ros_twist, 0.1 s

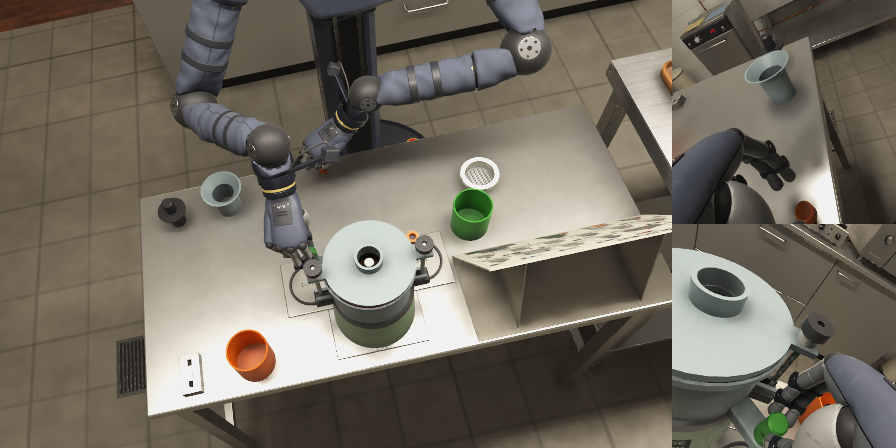R 526 -272 190, 9 13 -99, 95 -30 5, 13, tips 16 32 124, 24 60 126, 5 58 125, -10 43 56, -22 42 51. L 243 -172 66, -17 -4 -98, -21 98 0, 36, tips 15 -22 125, 23 -72 126, 6 -72 125, -10 -40 66, -22 -39 60. Base. Camera 1023 -286 1178, -47 7 -88, 32 94 -9

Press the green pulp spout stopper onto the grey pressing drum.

right_twist: {linear: {x: -0.001, y: 0.002, z: -0.020}, angular: {x: 0.00, y: 0.00, z: 0.00}}
right_gripper: {position: 0.000}
right_thumb: {thumb_x: 0.000, thumb_y: 0.000, thumb_z: 0.000}
right_index: {index_x: 0.000, index_y: 0.000, index_z: 0.000}
right_middle: {middle_x: 0.000, middle_y: 0.000, middle_z: 0.000}
right_ring: {ring_x: 0.000, ring_y: 0.000, ring_z: 0.000}
right_little: {little_x: 0.000, little_y: 0.000, little_z: 0.000}
left_twist: {linear: {x: 0.000, y: 0.000, z: 0.000}, angular: {x: 0.00, y: 0.00, z: 0.00}}
left_gripper: {position: 0.036}
left_thumb: {thumb_x: 0.000, thumb_y: 0.000, thumb_z: 0.000}
left_index: {index_x: 0.000, index_y: 0.000, index_z: 0.000}
left_middle: {middle_x: 0.000, middle_y: 0.000, middle_z: 0.000}
left_ring: {ring_x: 0.000, ring_y: 0.000, ring_z: 0.000}
left_little: {little_x: 0.000, little_y: 0.000, little_z: 0.000}
cmd_vel: {linear: {x: 0.000, y: 0.000}, angular: {z: 0.00}}
